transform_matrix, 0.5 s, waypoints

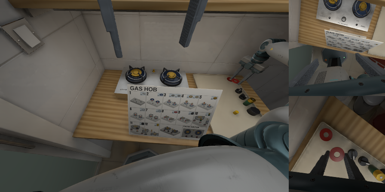R 450 -845 67, 0 -1 -100, -99 -11 0, 51. L 309 -95 495, -1 -1 -100, 0 -100 1, 128. Base. Camera 125 -24 585, 58 -16 -80, -27 -96 0
right matrix: 0.112 -0.994 0.000 0.450 -0.994 -0.112 -0.009 -0.845 0.009 0.001 -1.000 0.067; gripper: 0.051
left matrix: 1.000 0.000 -0.006 0.309 0.000 -1.000 -0.006 -0.095 -0.006 0.006 -1.000 0.495; gripper: 0.128
base: 0.000 0.000 0.000

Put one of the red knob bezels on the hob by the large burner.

right matrix: -0.404 -0.915 -0.004 0.481 -0.915 0.404 -0.007 -0.640 0.008 0.001 -1.000 0.116; gripper: 0.038
left matrix: 1.000 0.000 -0.004 0.309 0.000 -1.000 -0.006 -0.095 -0.004 0.006 -1.000 0.495
